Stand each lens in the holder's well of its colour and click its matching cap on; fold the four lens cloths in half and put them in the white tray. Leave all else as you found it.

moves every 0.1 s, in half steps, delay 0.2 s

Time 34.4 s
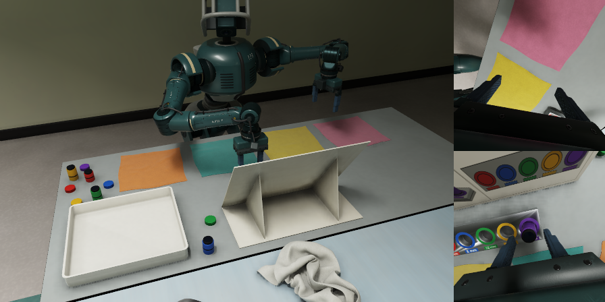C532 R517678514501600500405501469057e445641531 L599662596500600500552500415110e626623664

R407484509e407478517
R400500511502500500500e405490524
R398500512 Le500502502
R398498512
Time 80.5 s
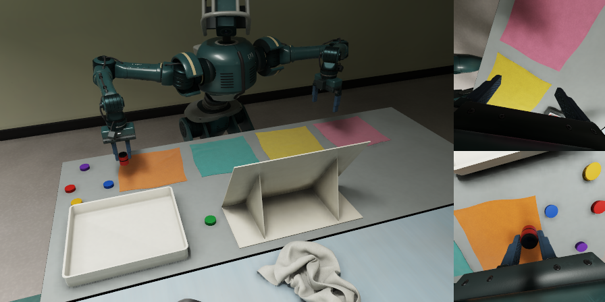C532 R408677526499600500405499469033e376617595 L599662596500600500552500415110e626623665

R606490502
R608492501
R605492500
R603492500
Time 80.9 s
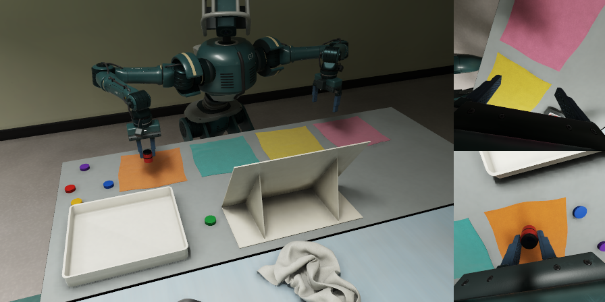C532 R431675527500600500405499469033e379621582 L599662596500600500552500415110e626623665

R601492501
R604492502
R606494502
R608494501
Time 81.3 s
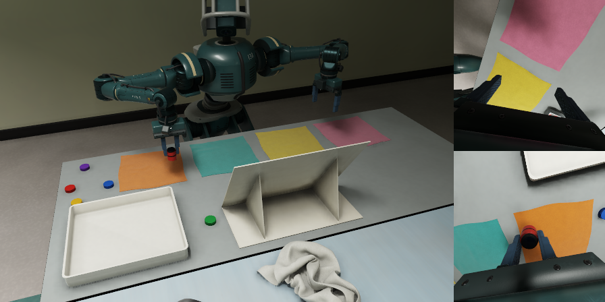C532 R453674528500600500405500469033e387628565 L599662596500600500552500415110e626623664

R607494500e574528417
R605494500
R601496501
R604498502
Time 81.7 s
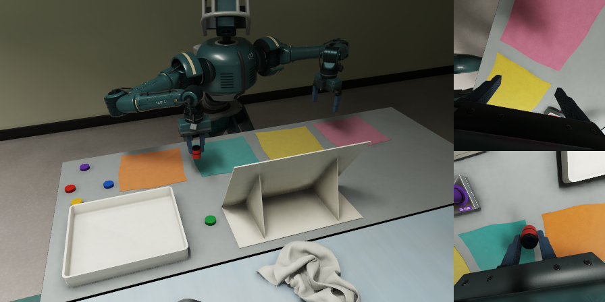C532 R475672529500600500405500469033e403634547 L599662596500600500552500415110e626623665

R601498501
R606496502e593498453
R608498501e597484461
R608496501500500498500e597474469
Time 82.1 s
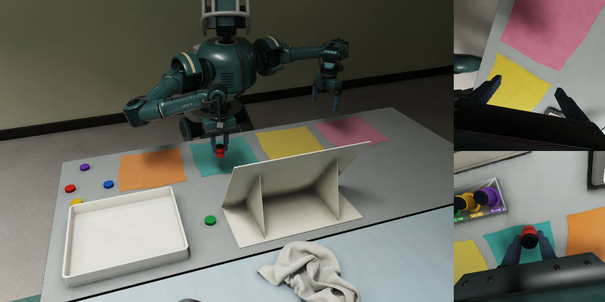C532 R497672529500600500405500469033e424637535 L599662596500600500552500415110e626623665

R606498502e597474477
R605500500e595482484
R603500500
R601498501
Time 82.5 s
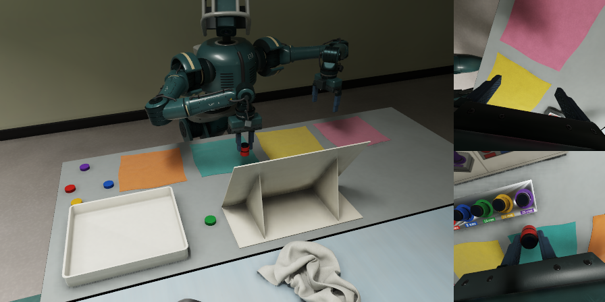C532 R520671530500600500405500469033e445632530 L599662596500600500552500415110e626623665

R603498500
R607498500
R605498500
R603498499
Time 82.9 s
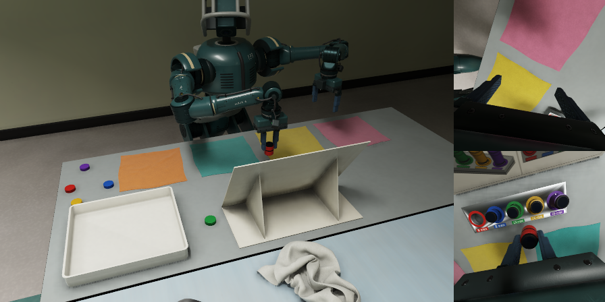C532 R542671531500600500405500469033e467631531 L599662596500600500552500415110e626623664

R603500499
R601500499
R593504499
R580510498
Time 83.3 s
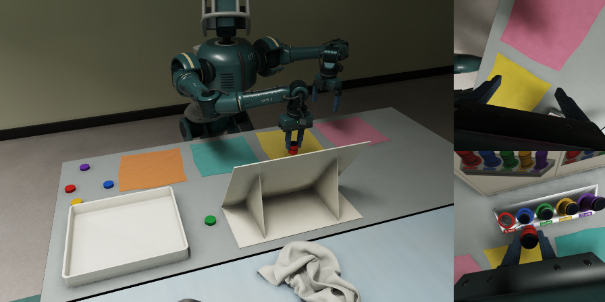C532 R563671532500600501405500469033e489629540 L599662596500600500552500415110e626623664

R553528499
R529544499
R510554498e510522506
R501552498e498520499
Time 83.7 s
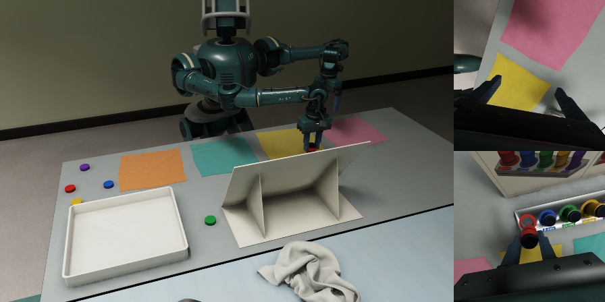C532 R576676532500600500405500469033e502630549 L599662596500600500552500415110e626623664

R500540498500500500500
R498526500
R500512500
hold
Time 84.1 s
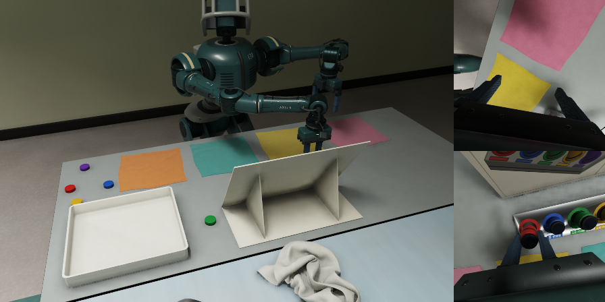C532 R576684532500600500405500469033e502633549 L599662596500600500552500415110e626623665

hold
hold
R500508502
R499516502
R498520500
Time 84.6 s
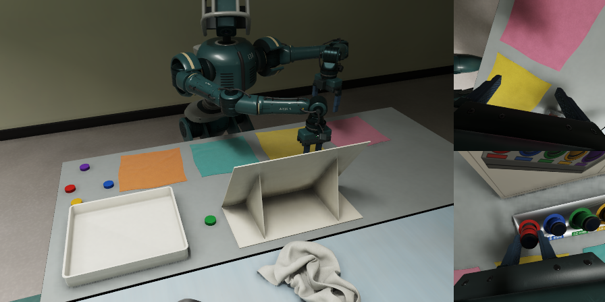C532 R576686532500600500405500469033e502634549 L599662596500600500552500415110e626623665

R500518498
R500518500
R500516502
R500514500
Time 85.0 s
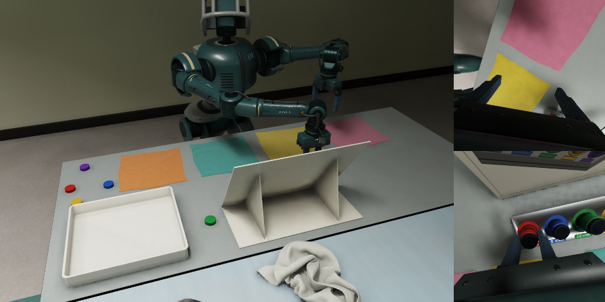C532 R576690532500600500405500469033e502636549 L599662596500600500552500415110e626623665

R500512500
R500508500
hold
hold
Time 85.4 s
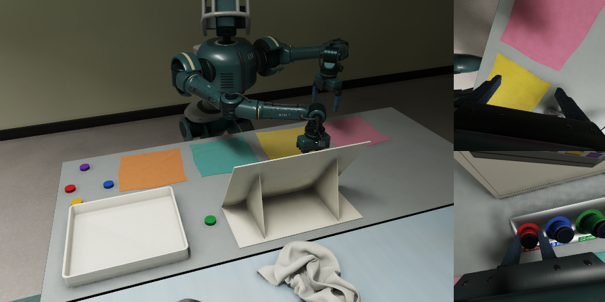C532 R576692532500600500405500469033e502638549 L599662596500600500552500415110e626623665

R500502500500500500514
R500500500500500500510
hold
hold
hold
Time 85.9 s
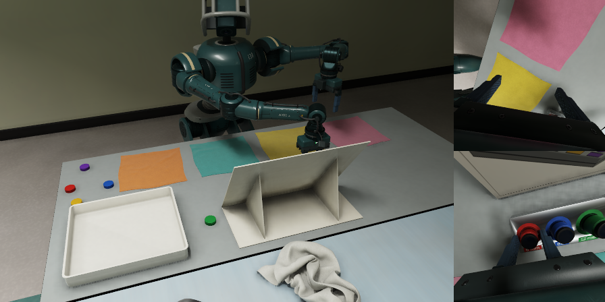C532 R576692532500600500405500469043e502638549 L599662596500600500552500415110e626623665

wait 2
R500486500
R500468500
R500446500
R496436499500500500504
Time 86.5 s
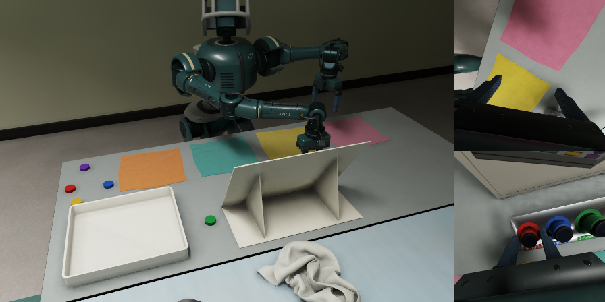C532 R576689532500600500405500469043e502636549 L599662596500600500552500415110e626623665

R465444501
R429462504e417488443
R402482502502500500500e397498435
R392494505
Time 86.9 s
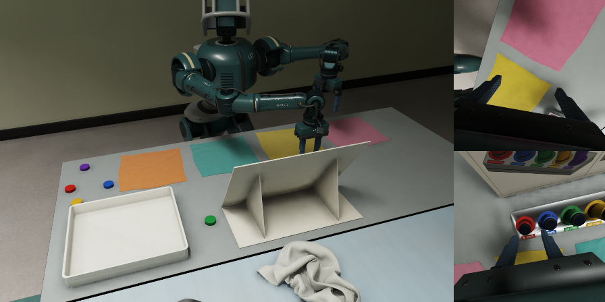C532 R569678532500600500405500469047e494632542 L599662596500600500552500415110e626623665

R392502505
R394502504
R394502504502500501505
R394500504502500501504
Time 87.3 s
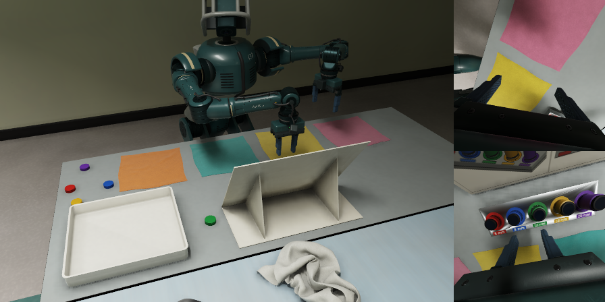C532 R546677532501600500405501469047e471634532 L599662596500600500552500415110e626623665

R392500505
R392502505500500502505e392498499
R392502505
R396500506502500501505
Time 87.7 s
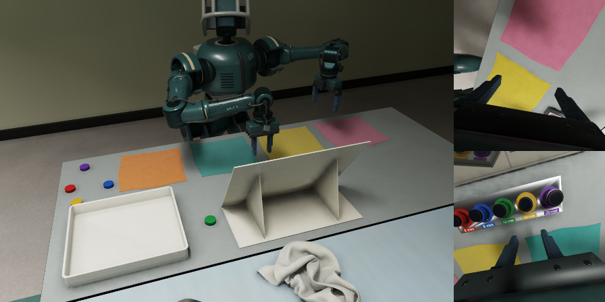C532 R524677533501600500405501469048e448635530 L599662596500600500552500415110e626623665

R394500506
R394500504
R394502504
R394502506500500502503
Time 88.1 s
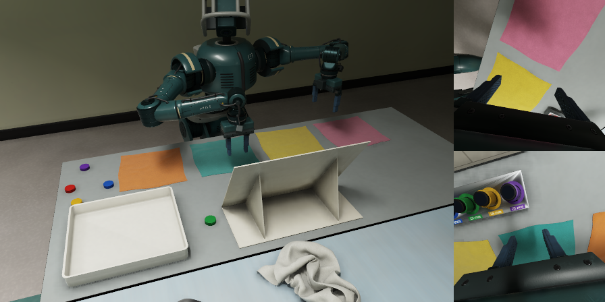C532 R502677533501600500405501469053e426635534 L599662596500600500552500415110e626623665

R394502506
R396504506
R397504508
R397504510500502500500
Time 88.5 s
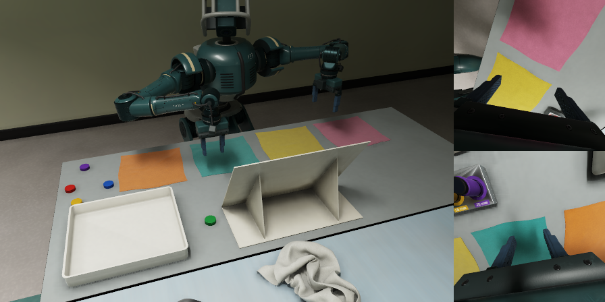C532 R479677534500600500405500469056e405633546 L599662596500600500552500415110e626623665

R397506510
R395506508500504500504
R397508510500504502500
R395508510500506502500
